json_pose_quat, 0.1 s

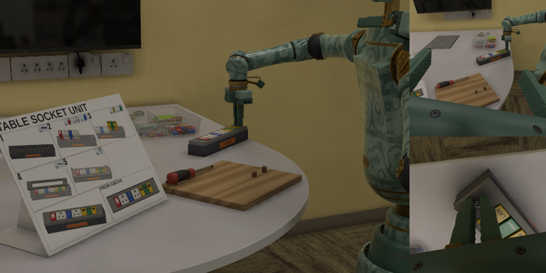R 482 -528 61, -2 -1 -100, -50 87 0, 8. L 221 307 445, 53 -85 -7, -82 -48 -30, 110. Base. Camera 608 1715 545, 0 -97 -23, -100 0 0
{"right": {"position": [0.482, -0.528, 0.061], "rotation": [0.010, 0.260, -0.966, 0.003], "gripper": 0.008}, "left": {"position": [0.221, 0.307, 0.445], "rotation": [0.235, 0.578, -0.450, 0.639], "gripper": 0.110}, "base": [0.000, 0.000, 0.000]}

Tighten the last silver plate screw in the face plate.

{"right": {"position": [0.481, -0.528, 0.061], "rotation": [0.010, 0.123, -0.992, 0.001], "gripper": 0.000}}
